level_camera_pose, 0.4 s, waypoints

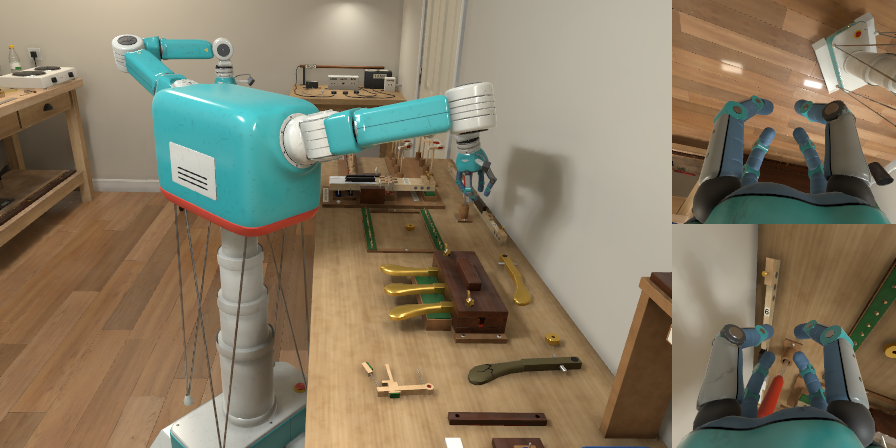R 394 486 1311, 30 95 5, -80 22 56, 35, tips 0 -24 123, 24 0 123, 0 24 123, -24 0 123. L -369 391 1791, 0 100 1, 90 0 -44, 35, tips 0 25 123, 25 0 123, 0 -24 123, -24 0 123. Base. Camera 1460, 1 41 91, 100 -2 0
R599621578530595505420522556035t500500500i500500500m500500500r500500500 L408598698500600501590500456035t500500500i500500500m500500500r500500500 B500500500

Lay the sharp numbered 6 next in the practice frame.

R612633577535594500432525569035m500500501 L408598698500600501590500456036i501500500
